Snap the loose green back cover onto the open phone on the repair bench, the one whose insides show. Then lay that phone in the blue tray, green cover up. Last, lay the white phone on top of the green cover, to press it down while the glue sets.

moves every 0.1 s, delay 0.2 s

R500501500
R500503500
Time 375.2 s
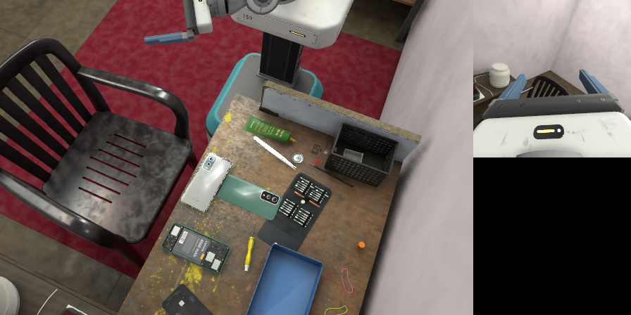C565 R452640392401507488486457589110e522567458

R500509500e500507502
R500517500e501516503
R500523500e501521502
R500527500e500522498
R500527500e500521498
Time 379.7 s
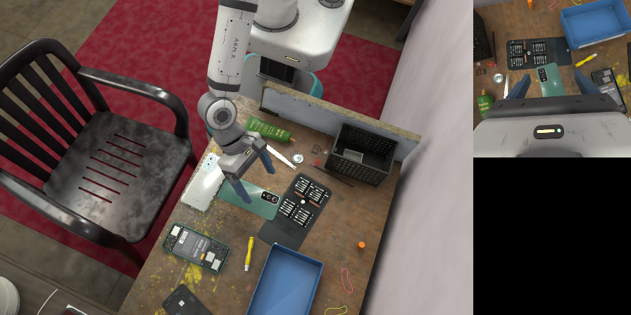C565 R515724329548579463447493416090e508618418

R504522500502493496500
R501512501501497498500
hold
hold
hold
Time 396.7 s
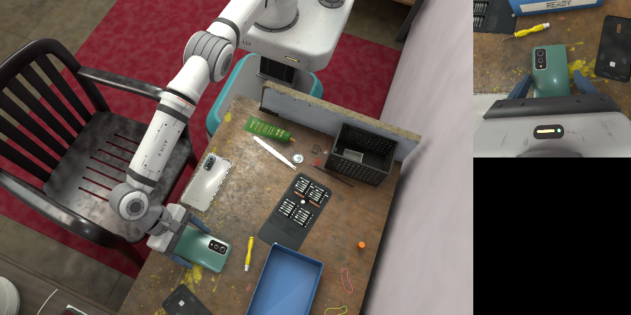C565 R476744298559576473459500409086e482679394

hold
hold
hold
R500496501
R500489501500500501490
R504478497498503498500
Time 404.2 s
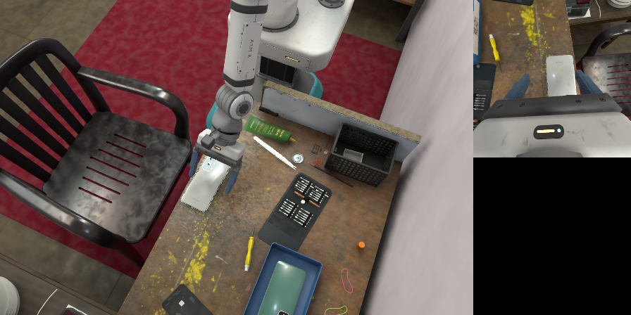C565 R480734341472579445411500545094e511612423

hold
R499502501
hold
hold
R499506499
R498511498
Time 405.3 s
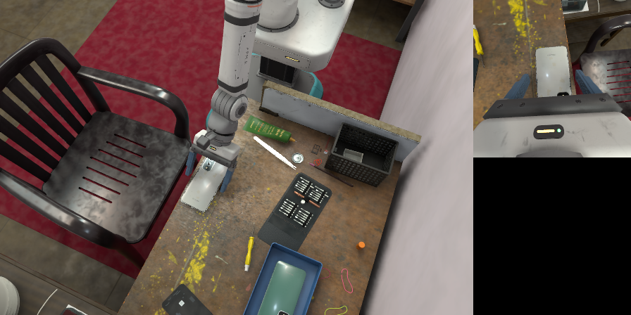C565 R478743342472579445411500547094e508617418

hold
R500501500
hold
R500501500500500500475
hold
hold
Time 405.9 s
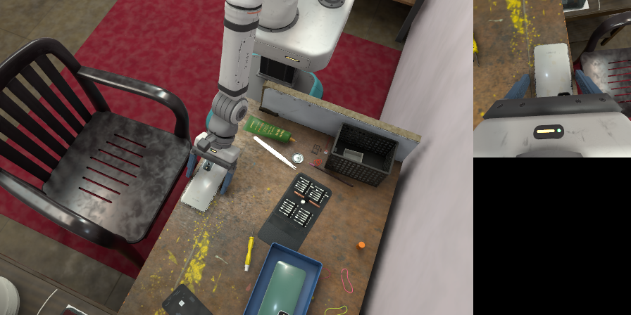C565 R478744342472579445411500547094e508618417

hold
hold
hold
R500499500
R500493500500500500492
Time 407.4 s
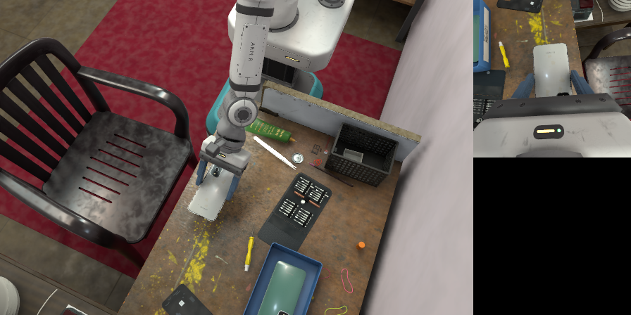C565 R487730328472579445411500545075e515614421

R521499469500499500500
R523499464
R525499460499498500500
R528499457
R529499455
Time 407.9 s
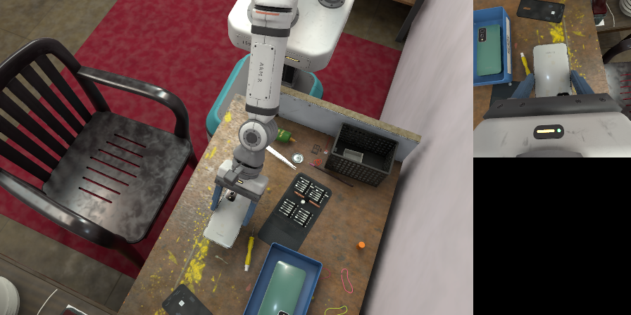C565 R498729309473579445410500544075e520621412

R530499454500499500500
R530499453500498500500
R530499453499498500500
R529500454
R527502458499499501500
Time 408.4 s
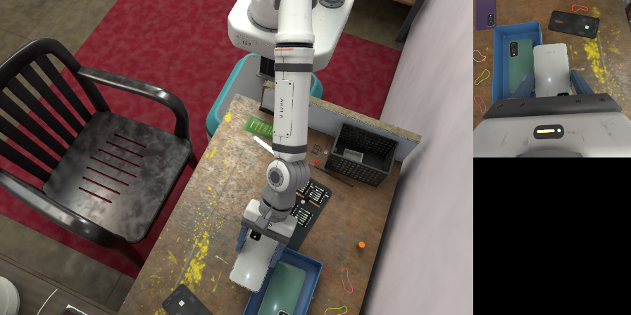C565 R513728286475579445409500542075e528637399

R523504463
R517505473
R511506483
R505503492
hold
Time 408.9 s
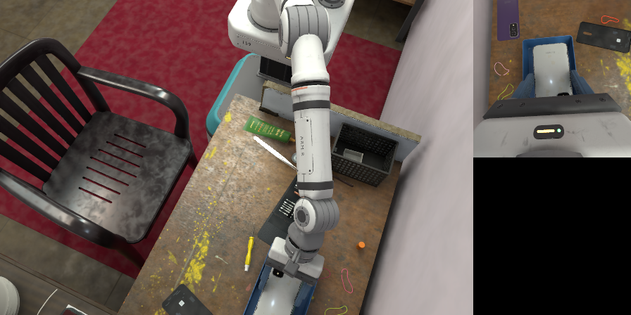C565 R524731268474579444409500541075e533656389

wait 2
R500500500
hold
R501503500
R501508500500499500500
R502514499
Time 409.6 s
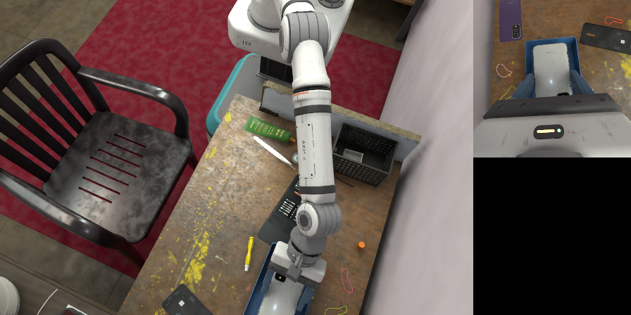C565 R524731268474579444409500541075e534657389

R501519499
R501519500
R501514500
R501508500
R500507501
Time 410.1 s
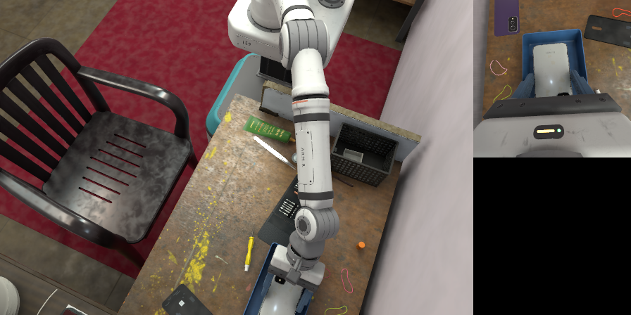C565 R525739267475579444409500540075e534662387

R500506501
hold
hold
R500501500
hold
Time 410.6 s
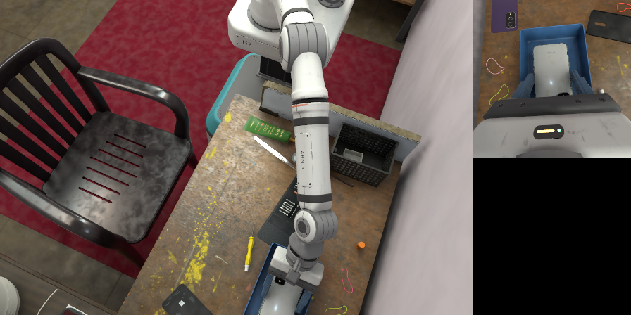C565 R525741267475579444408500540075e534662387

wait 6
R500501500500500500510
R500501500500500500508
hold
hold
R500499500
R500493501
R500485501
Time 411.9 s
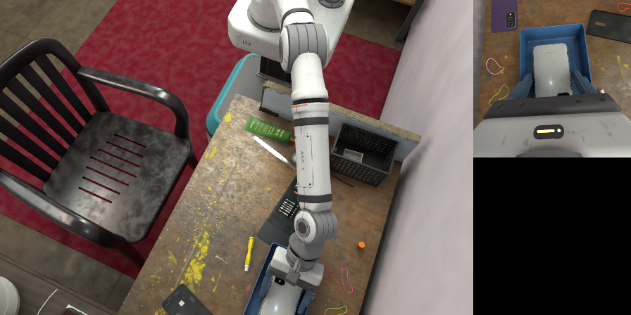C565 R525741267475579444408500540083e534663387

R500473501
R500463503
R500455511
R500454521500500500517
R500459531
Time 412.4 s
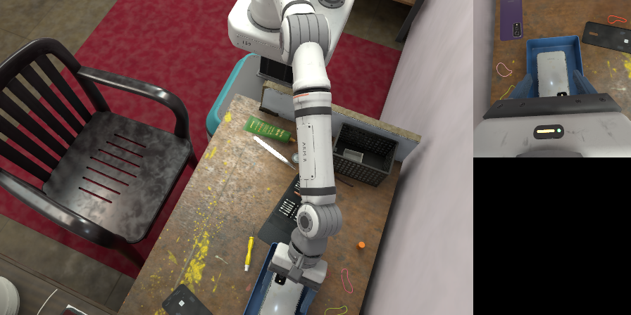C565 R525727268475579444408500540083e534652391

R500466538
R500473539
R500478535
R500485526
R500490517
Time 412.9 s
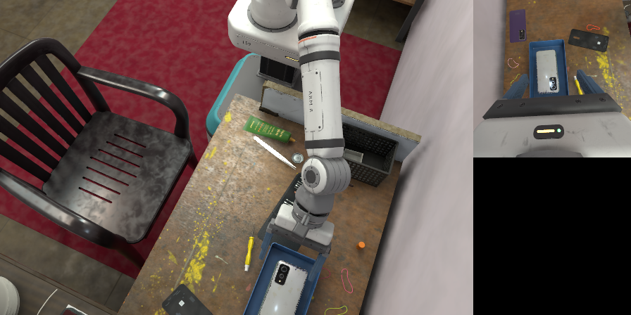C565 R525708286475578443408500540100e533626407

R500496509
hold
hold
hold
hold
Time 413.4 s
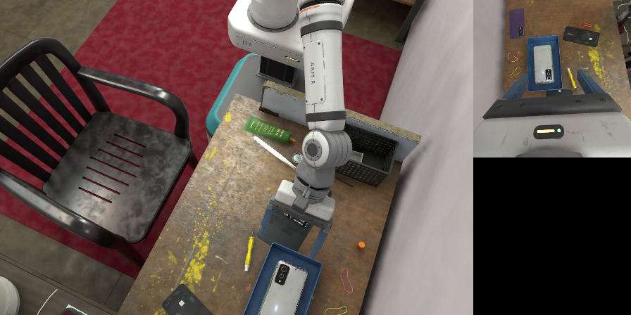C565 R525704292475579443408500540100e533622411

hold
hold
hold
hold
hold
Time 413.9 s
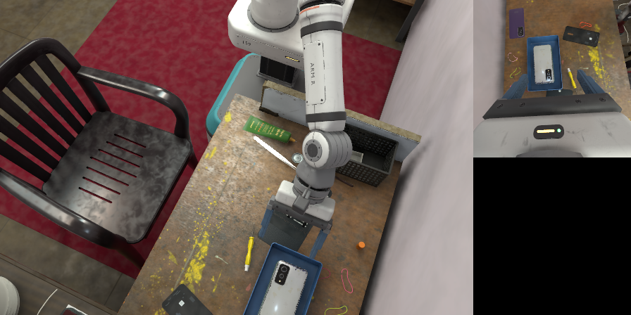C565 R525704292475579444408500540100e533622410

hold
hold
hold
hold
hold
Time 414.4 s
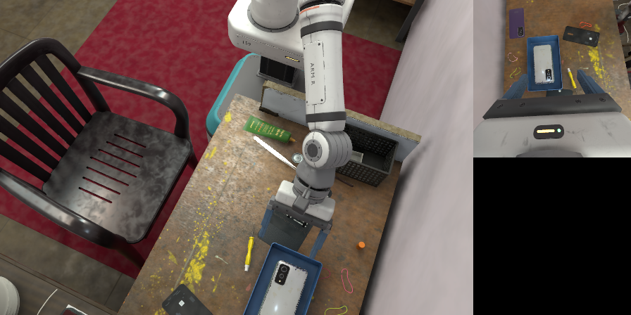C565 R525704292475579444408500540100e533622410

done
